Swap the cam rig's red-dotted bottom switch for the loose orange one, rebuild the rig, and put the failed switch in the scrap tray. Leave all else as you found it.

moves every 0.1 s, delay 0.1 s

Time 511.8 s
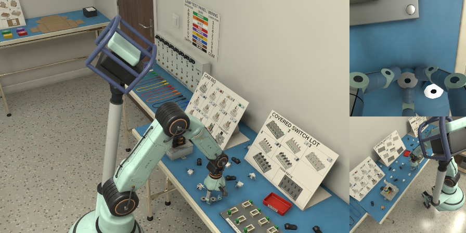C533 R542816558499600501401499510022t500481646i516510646m484510646e495686530

hold
Rt501506498i492496497
hold
R500501501
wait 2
Ri493496497m507496497
Rt500502499i497499499m502499499
Rt500499500i501501500m499501500
Rt500497500i503502500m497502500
Rt500496500i503502500m497502500
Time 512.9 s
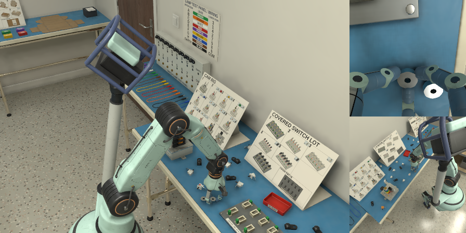C533 R542816558499600501400499510024t500480646i517510646m483511646e495686530

R500501500
Ri502501500m498501500
Rt500498500i502501500m498501500
Ri502501500
Rm498500501
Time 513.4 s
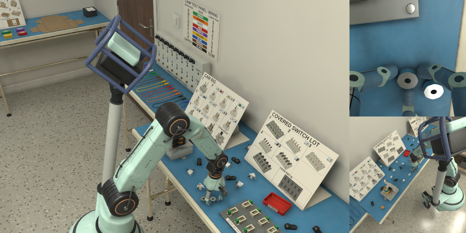C533 R542816559499600501400499510033t500475646i521513646m479513646e495686530

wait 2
R499484502500501500500t500490500i510505500m491505500
R497468507500502500500
R491465521500506500500
R485469535499511500500
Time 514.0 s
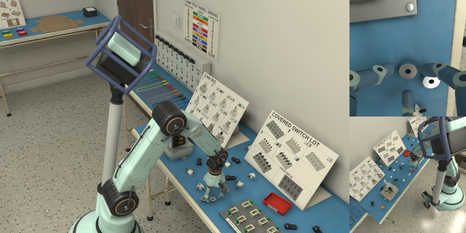C533 R542809560500600501401500511048t500467646i528516646m472516647e491683529

R482470542499513500500
R481471543500514500500
R481471543500514501500
R482471542500513501500
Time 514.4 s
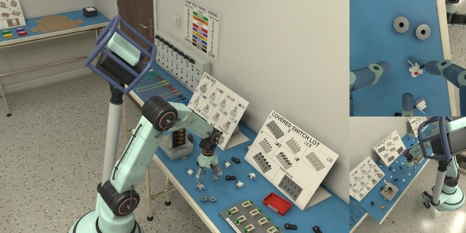C533 R534796577501600500405501530056t500464646i531518646m469518647e483680531

R482471543501513501500
R481472543501514501500
R481472543500514501500
R481472543500513500500
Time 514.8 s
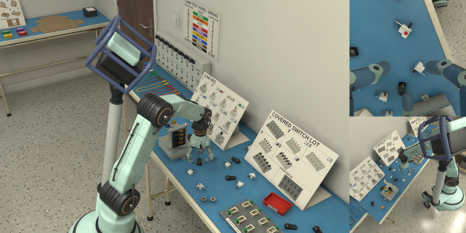C533 R526783596500600500413500549056t500464646i531518646m469518647e479679535

R480475545500513500500
R480479546500514501500
R480483548501514501500
R479488549501514500500
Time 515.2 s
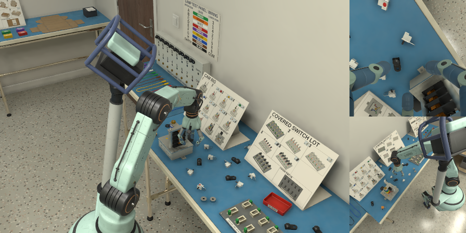C533 R517772615500600500425500566056t500464646i531518646m469518647e478681543

R478493551500514500500
R479497549500513500500
R482500543501511500500
R485500535501509500500
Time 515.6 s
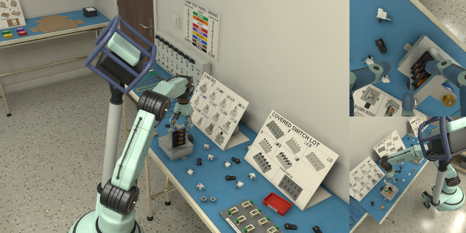C533 R507768637500600500441500580056t500464646i531518646m469518647e477688558

R489500524501507501500
R493500515501504500500
R496500509501502500500
R498500506500501500500
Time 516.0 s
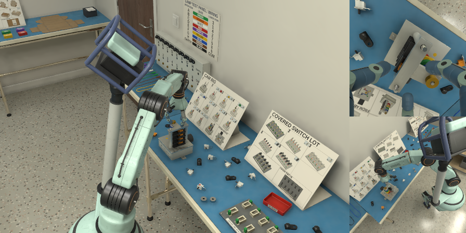C533 R502768649500600500450500586056t500464646i531518646m469518647e475694567

R499500503500501500500
hold
hold
R500511500
